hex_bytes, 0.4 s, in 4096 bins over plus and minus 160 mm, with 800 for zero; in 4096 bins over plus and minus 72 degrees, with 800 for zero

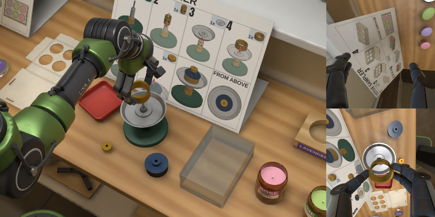R -101 990 800, -2 100 -2, -63 -3 -77, 46, tips 0 -32 145, 12 32 146, -12 31 147. L -545 874 1200, 8 89 44, -79 33 -51, 126, tips 0 75 145, 12 -74 147, -12 -74 147. Base. Camera 1154, -4 80 60, 100 4 0

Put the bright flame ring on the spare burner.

8097F58008037FF80FBF8800800800800800800800800800800800800800800800000800800800800800800800800800800800800
